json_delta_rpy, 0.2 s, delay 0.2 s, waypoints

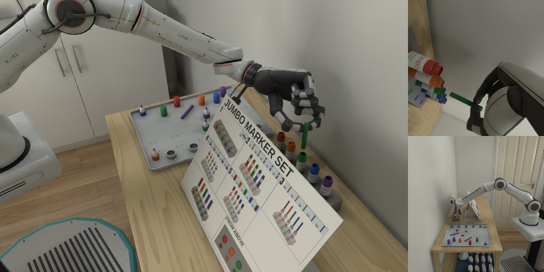R 695 -534 192, -41 -87 -28, 90 -43 1, 0, tips 24 52 155, 26 77 157, 9 64 89, -14 61 80, -31 59 72. Base. Camera 130 -900 715, 44 63 -64, 79 -61 -6

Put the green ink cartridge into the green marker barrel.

{"arm": {"position": {"x": 1.9, "y": -4.0, "z": -8.0}, "rotation": {"roll": -0.6, "pitch": 0.2, "yaw": 0.7}, "thumb": {"thumb_x": 0.0, "thumb_y": 6.5, "thumb_z": -3.0}, "index": {"index_x": 1.0, "index_y": -5.5, "index_z": -3.0}, "middle": {"middle_x": 0.0, "middle_y": 0.0, "middle_z": -0.5}, "ring": {"ring_x": -0.3, "ring_y": -0.4, "ring_z": 0.9}, "little": {"little_x": 1.0, "little_y": -0.9, "little_z": 1.4}}, "base": {"forward": 0.3, "left": -0.4, "turn_left": 0.0}}
